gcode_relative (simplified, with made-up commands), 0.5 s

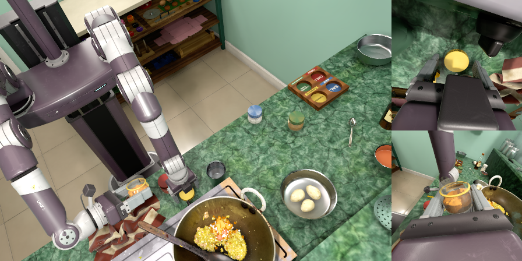R 538 5 286, -11 96 -27, 88 22 43, 63. L 496 129 20, 0 0 -100, 4 -100 0, 82. Base. Camera 1008 33 1050, -56 22 -80, 55 82 -16

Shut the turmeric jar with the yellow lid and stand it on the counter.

T1 G91 G1 X0.0 Y0.0 Z0.0 A0.0 B0.0 C0.0 S54.7
T2 G91 G1 X-0.5 Y-0.2 Z-5.1 A0.0 B0.1 C0.0 S50.4
